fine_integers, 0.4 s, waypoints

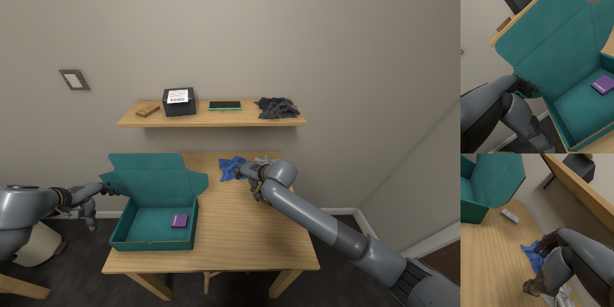R 574 -63 907, 21 4 -98, 75 64 19, 60, tips 17 8 124, 27 84 125, 6 85 124, -16 85 121. L 417 391 976, 0 1 -100, -100 0 0, 96, tips 16 13 122, 29 -106 123, 6 -107 125, -18 -107 121. Base. Head 0 42. Camera 133 0 1461, 74 0 -67, 0 -100 0
57437,-6334,90691,12591,26843,1904,5952,1674,842,12379,2696,8430,12504,560,8457,12447,-1597,8479,12136,41726,39061,97550,-22200,22146,23,9600,1639,1326,12170,2910,-10638,12334,560,-10663,12457,-1798,-10682,12091,0,0,0,2,7335

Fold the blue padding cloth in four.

62597,-3472,87881,11007,27307,1043,6016,1686,807,12381,2680,8527,12497,560,8485,12437,-1599,8520,12136,41748,39076,97518,-22206,22155,22,9600,1637,1320,12176,2913,-10565,12323,560,-10635,12494,-1782,-10647,12120,-22,0,-2,-16,7333
